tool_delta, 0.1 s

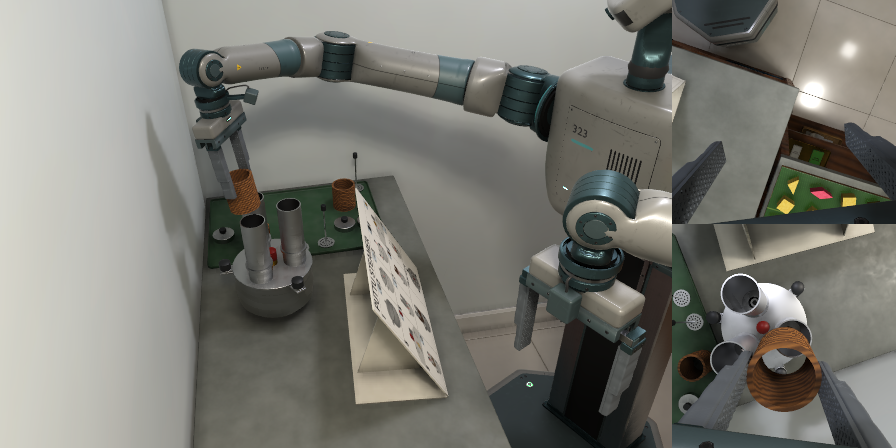R -248 688 1139, 13 99 -4, -34 1 -94, 67. L 269 652 563, 0 100 0, 57 0 -82, 128. Base. Camera 1050, -3 58 82, 100 5 0

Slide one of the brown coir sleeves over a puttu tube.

R500499500500500500490 L501500500500500500500 B506512500
